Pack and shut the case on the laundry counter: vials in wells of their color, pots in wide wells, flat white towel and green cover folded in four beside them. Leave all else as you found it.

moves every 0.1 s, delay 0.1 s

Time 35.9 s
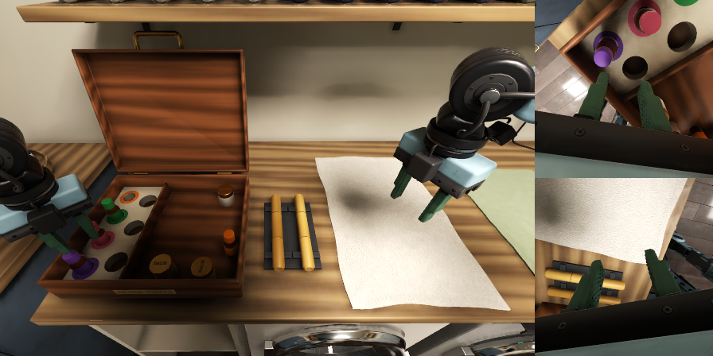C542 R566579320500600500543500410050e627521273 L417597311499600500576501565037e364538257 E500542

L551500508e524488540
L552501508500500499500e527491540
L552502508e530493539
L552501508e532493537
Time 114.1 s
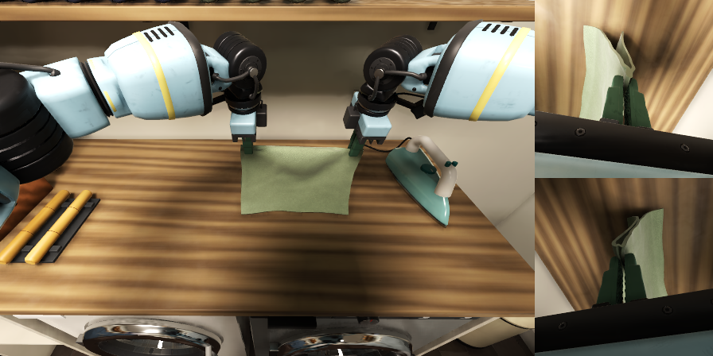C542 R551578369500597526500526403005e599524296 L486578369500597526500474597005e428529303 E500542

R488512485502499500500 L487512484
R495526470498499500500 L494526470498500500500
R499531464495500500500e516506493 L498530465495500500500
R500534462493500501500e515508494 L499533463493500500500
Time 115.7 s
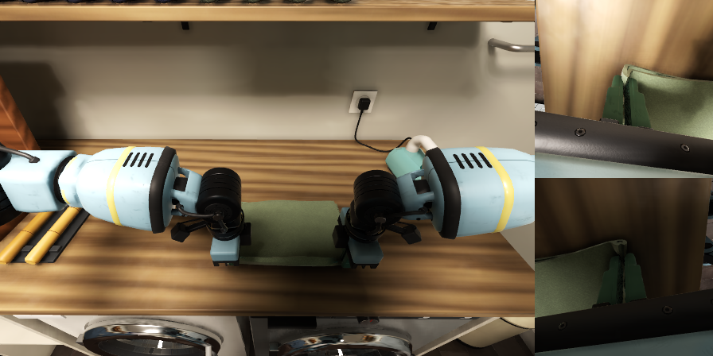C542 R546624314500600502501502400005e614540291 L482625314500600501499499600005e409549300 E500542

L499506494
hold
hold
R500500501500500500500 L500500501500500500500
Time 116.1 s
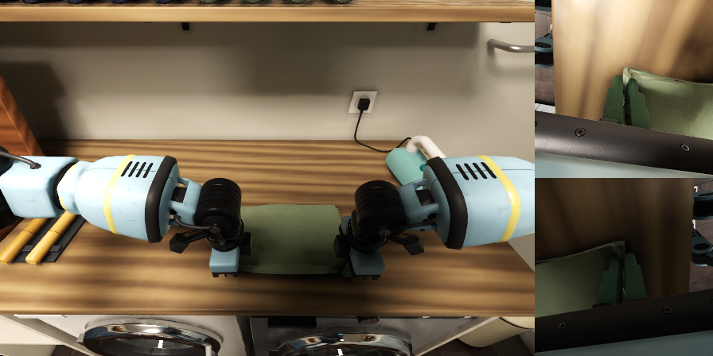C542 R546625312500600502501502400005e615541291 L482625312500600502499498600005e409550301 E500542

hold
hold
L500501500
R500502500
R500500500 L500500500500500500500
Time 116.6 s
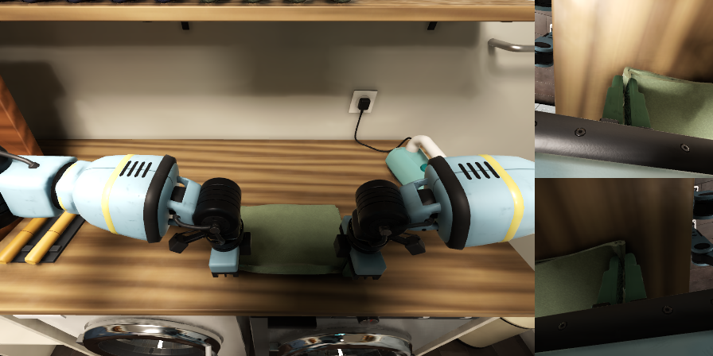C542 R546624312500600502501502400005e615540291 L482625312500600502499498600005e408549301 E500542

hold
hold
R500501501500500500500
R500500500 L500500500500500500500
hold
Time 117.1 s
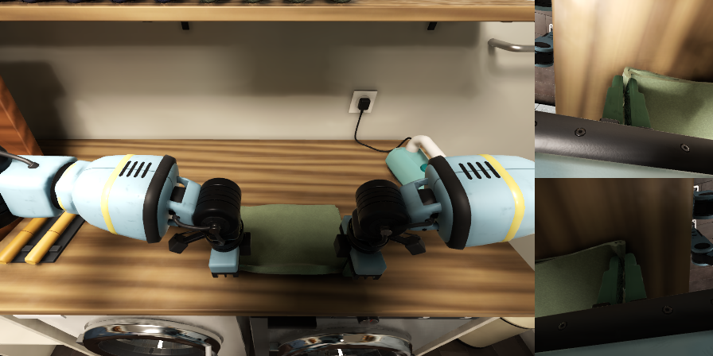C542 R546624312500600503501503400005e615540291 L482625312500600503499497600005e408549300 E500542

hold
hold
R500501500500500500525 L500501500500500500526
hold
hold
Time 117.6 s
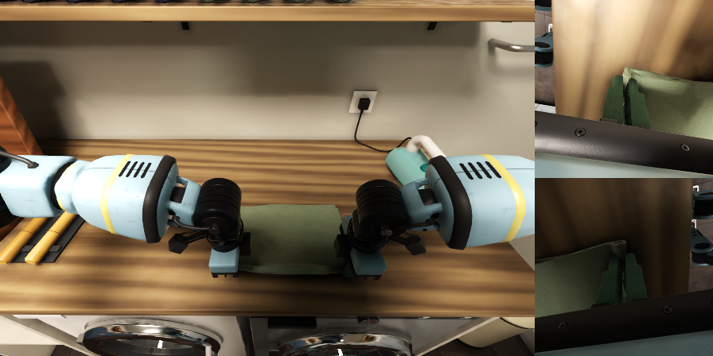C542 R546624312500600503501503400020e615540291 L482625312500600503499497600005e408549300 E500542

L500500500
hold
hold
hold
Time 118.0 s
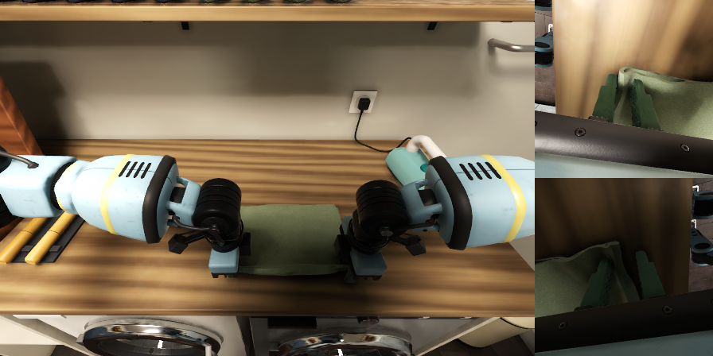C542 R546624312500600503501503400030e615540291 L482625312500600503499497600031e408549300 E500542

hold
R500500500499500500500 L500501499
R500503492497500500500 L499502492497500500500
R501506482 L499504483
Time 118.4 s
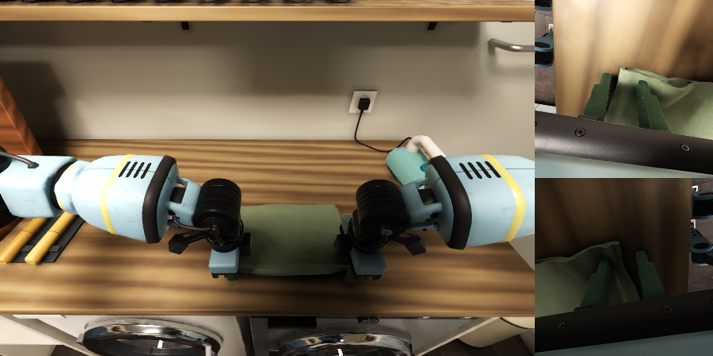C542 R546624311500600501500501400030e615540291 L482625310500600501499499600031e408550300 E500542

R501501478 L499500479
R501493478499500499520 L500492480499500501519
R498481487499499499500 L502479489
R494469496500498500500 L504468501500502500500
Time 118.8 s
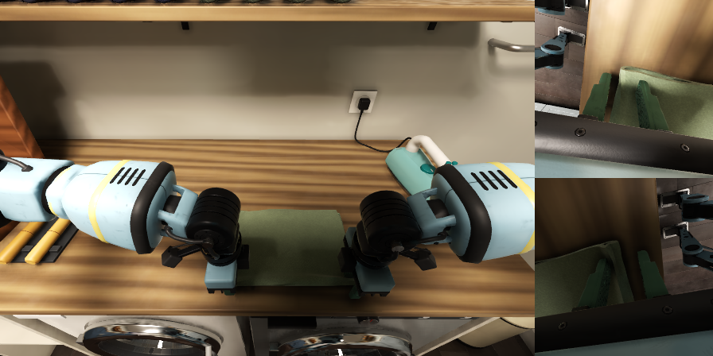C542 R546621303501600500501500400049e617539289 L482621303500600500499500600046e408548300 E500542

R491473501501490499500e494482502 L508473512501510501500
R490487502502481498500e488487507 L512486518501519501500
R488497503502475497500 L516496523501524501500
R485500503502474497500 L519500527501526502500
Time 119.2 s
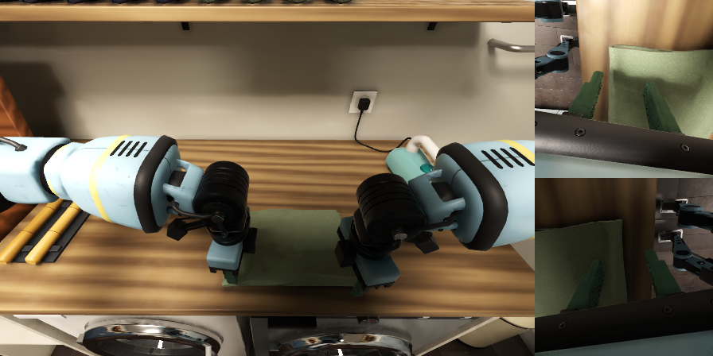C542 R542613303503600503525502403050e612533291 L487613310499600502523499597050e412544302 E500542

R483500503503474498500 L520501528502526502500e525497507
R483501502503474498500 L519502527502526501500
R483502502503475497500 L519501527502526501500
R482502503503475497500 L519502527502526501500
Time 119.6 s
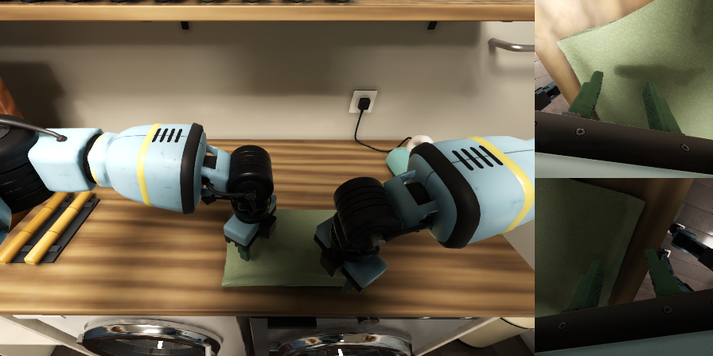C542 R534613305505599509560504420050e604533296 L495614322497600504559498581050e423543305 E500542

R482502503503474498500e479495509 L520502528502526501500
R483501503503474498500e481495507 L520502527502526501500
R482501503503474498500e482497507 L520501527502526502500
R480499503503474497500 L520503527502525503500
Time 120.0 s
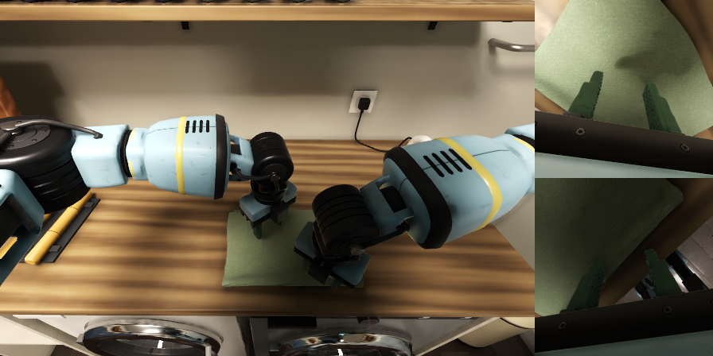C542 R526615306503599515588505453050e597532300 L504614336499600508588497547050e432545306 E500542

R481500502504474496500 L520505527503524504500
R482500503504474497500 L519501528503525503500
R482502502503474497500 L519501527502525502500
R482502502503475497500 L519502526502525502500
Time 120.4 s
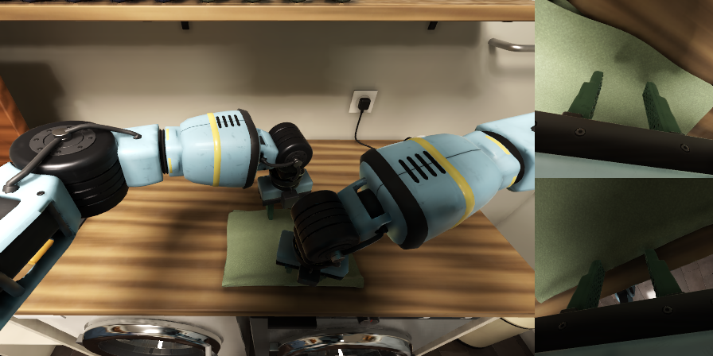C542 R519615307501598520599502486050e589531302 L511615346499599510599499516050e445547306 E500542

R488501502502483498500 L513502518502517501500
L505500507501507500500
R499500500
L500500500501500500500
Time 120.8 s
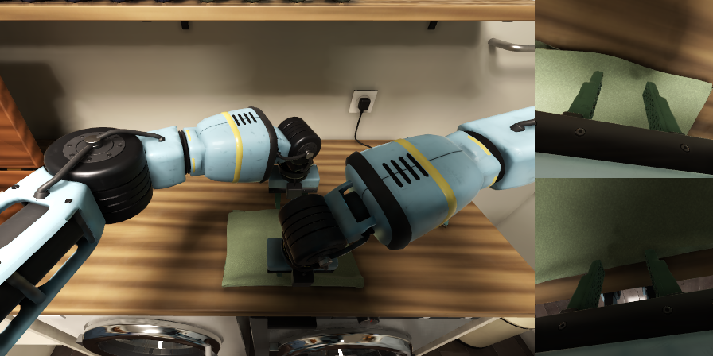C542 R515615307500598522600500501050e586531303 L515615351500599512600500501050e450548306 E500542

hold
R501501500 L500501500
R503511503501500500500 L496511503501500500500
R505524507502500500500 L492523507502500500500
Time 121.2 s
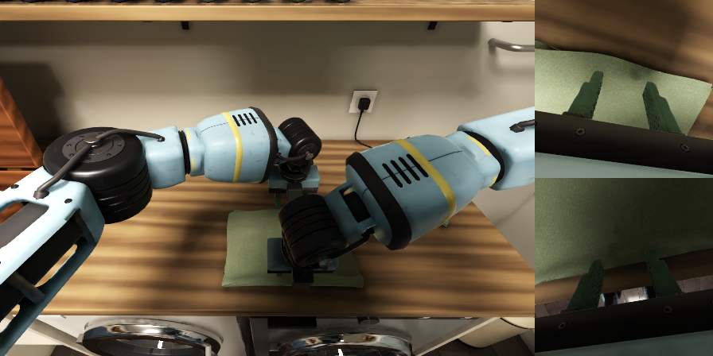C542 R516617308500597523600500501050e586532303 L514617352500599513600500501050e450549306 E500542

R505527507 L493528506
R503523504501500500500 L497523504
R501515502 L500515501
L500508500
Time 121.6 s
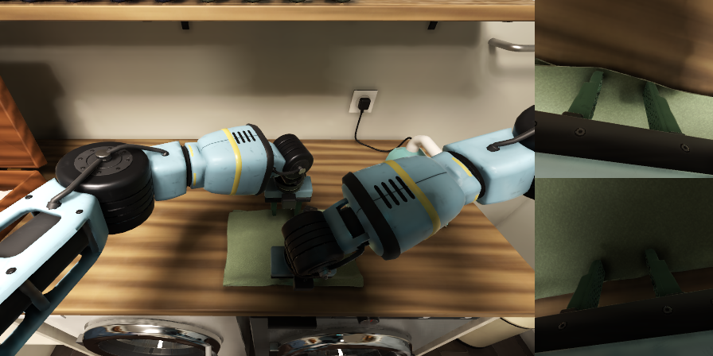C542 R517624311500597525600500501050e586537305 L512626354500599515600500501050e450554306 E500542

R501507500 L500506500
R501505499 L500505500
hold
R501504499 L500504500
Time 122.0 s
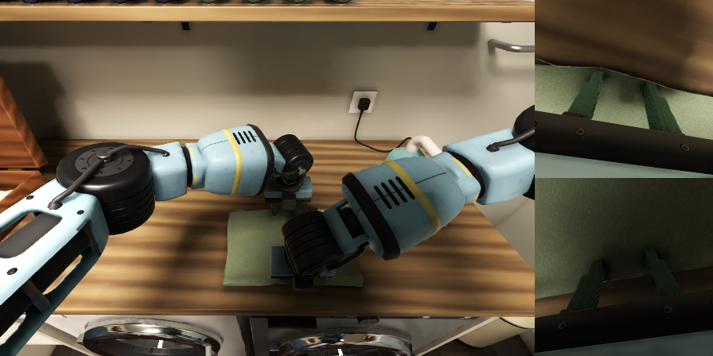C542 R517624310500597525600500501050e586537304 L513625354500599514600500501050e450554306 E500542

R501503499 L500503500
R501503499499500500490 L500503500500501500490
R501503499499500500490 L500503500500501500490
R501502499500500500490 L500502500500500500490
R500503499500500500490 L499502500500500500490
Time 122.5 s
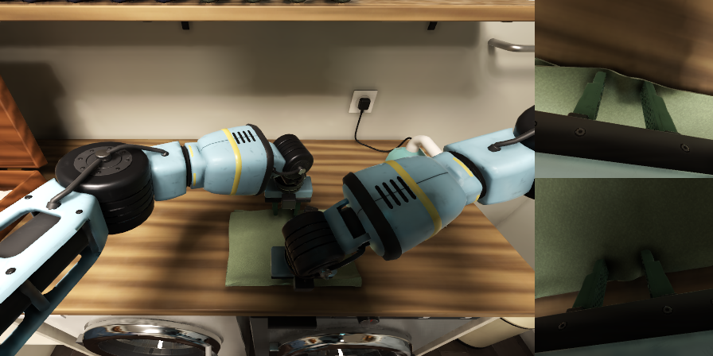C542 R517624310500597525600500501039e586537304 L513625353500599514600500500040e450554306 E500542

R500503499499500500490 L499503500500500500490
R500503500499500500490 L500503500500500500490
R501503500500500500490 L500503500500500500490
R501503500500500500490 L500503500500500500490
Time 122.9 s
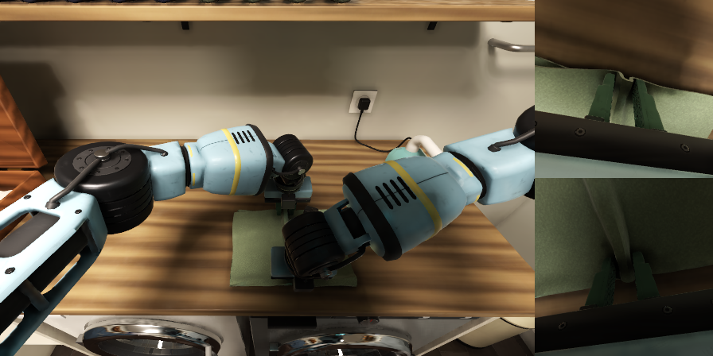C542 R517624310500597525600500501019e586537304 L513625353500599515600500500020e449554306 E500542

R501503500499500500490 L499503500500500500490
R500503500499500500494 L499504500500500500494
R500503500500500500495 L500504500499500500494
R500503500500500500495 L500503500
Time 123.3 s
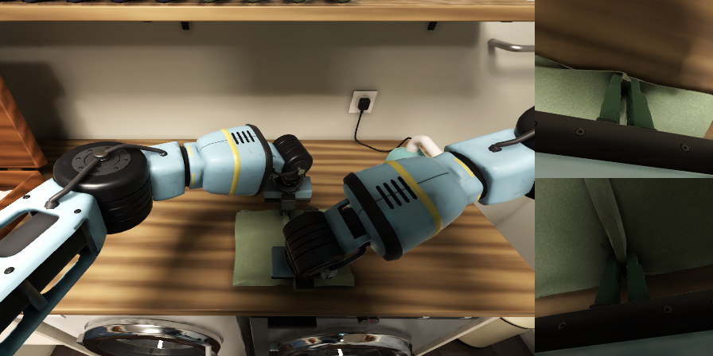C542 R517624310500597525600500501009e586537304 L512625353500599514600500500008e449554306 E500542

hold
hold
R500487500 L499487500
R500471500 L499471500
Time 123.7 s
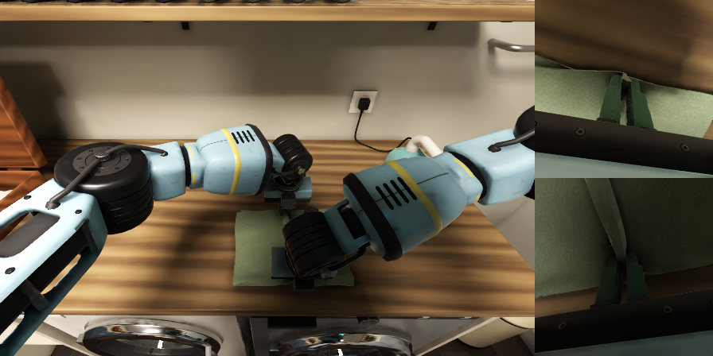C542 R517624309500597525600500501008e587536304 L512625353500599514600500500008e449553306 E500542

R500462501 L500460501
R500462500 L501461499
R500462502 L501462501
R499463504e504477492 L502461503
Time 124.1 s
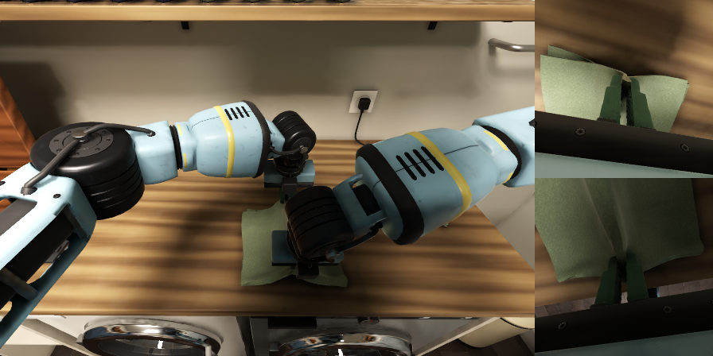C542 R517605310499597525600500501008e590526301 L512606353500599514600500500008e447544306 E500542

R499461507e504477491 L504459506500499500500
R499457510e506478490 L506456508
R499455512e503479490 L508455510
R499460512e502481491 L508460511
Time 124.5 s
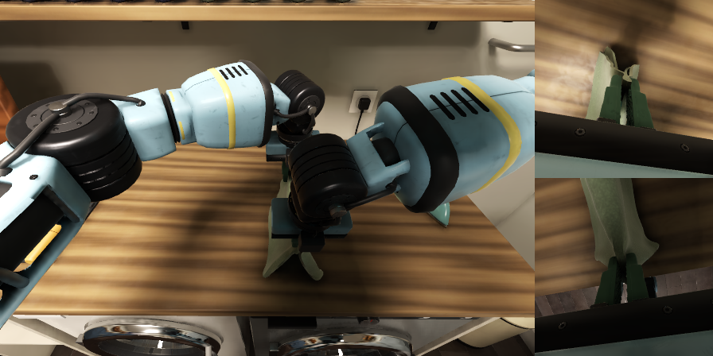C542 R517589313500597525600500501008e592516297 L514590356500599514600500501008e453535304 E500542

R499476508e502490495 L505476507500499500500
R499491504 L502491503
hold
hold
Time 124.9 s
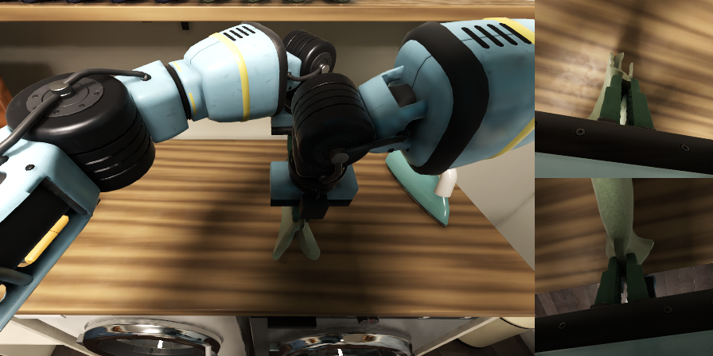C542 R516581316500597524600500501008e592514295 L516581359500599514600500502008e456532303 E500542

L500500500
hold
hold
B500502500
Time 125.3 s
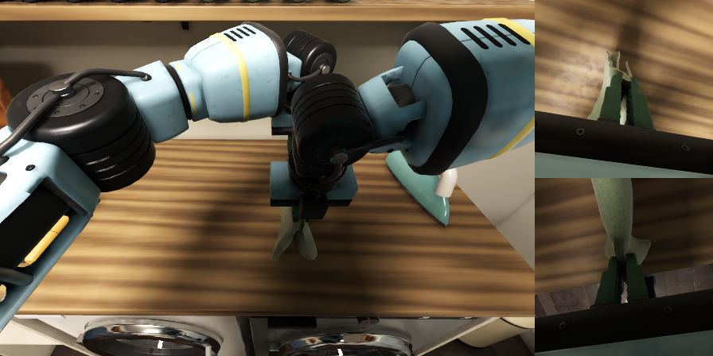C542 R516581316500597524600500501008e592514295 L516581359500599515600500502008e456532303 E500542

B500504500
B500506500
B500508500
B500510500
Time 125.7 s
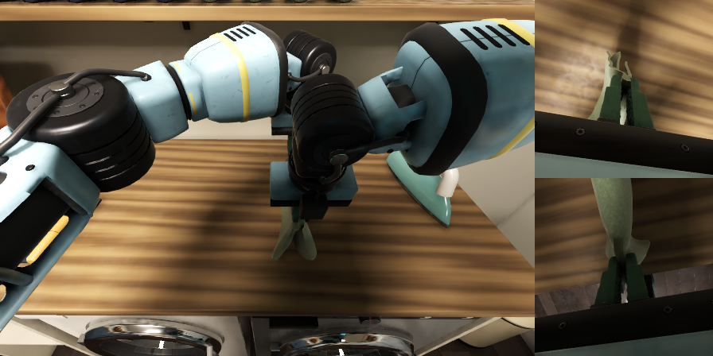C542 R516581316500597524600500501008e592514295 L516581359500599515600500502008e456532303 E500542

B501511500
B501513500
B500515500
B500517500
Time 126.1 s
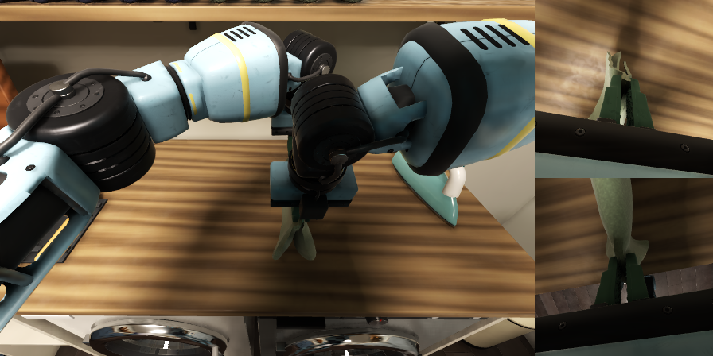C542 R516581316500597524600500501008e591514295 L516581359500599514600500502008e455532303 E500542

B500519500
B501521500
B501522500
B501524500
